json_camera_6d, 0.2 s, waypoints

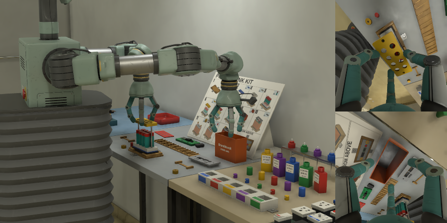R 218 67 2000, 0 98 20, -84 11 -54, 85, tips 0 -51 147, 44 25 147, -44 25 146. L -95 32 2077, 1 98 20, 86 -12 50, 58, tips 0 39 147, 32 -18 146, -31 -18 146. Base. Camera 577, -1 -98 -20
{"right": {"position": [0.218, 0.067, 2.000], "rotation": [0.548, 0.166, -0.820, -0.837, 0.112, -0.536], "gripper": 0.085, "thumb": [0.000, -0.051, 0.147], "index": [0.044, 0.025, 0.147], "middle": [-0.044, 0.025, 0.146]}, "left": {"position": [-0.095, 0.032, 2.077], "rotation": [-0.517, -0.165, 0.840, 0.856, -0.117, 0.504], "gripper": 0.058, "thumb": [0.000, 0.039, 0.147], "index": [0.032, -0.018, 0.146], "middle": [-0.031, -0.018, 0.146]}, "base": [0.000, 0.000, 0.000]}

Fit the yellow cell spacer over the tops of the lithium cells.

{"right": {"position": [0.218, 0.067, 2.000], "rotation": [0.548, 0.165, -0.820, -0.837, 0.111, -0.536], "gripper": 0.085, "thumb": [0.000, -0.051, 0.147], "index": [0.044, 0.025, 0.147], "middle": [-0.044, 0.025, 0.147]}, "left": {"position": [-0.095, 0.042, 2.079], "rotation": [-0.517, -0.166, 0.840, 0.856, -0.117, 0.504], "gripper": 0.043, "thumb": [0.000, 0.030, 0.145], "index": [0.030, -0.012, 0.145], "middle": [-0.028, -0.012, 0.145]}, "base": [0.000, 0.000, 0.000]}
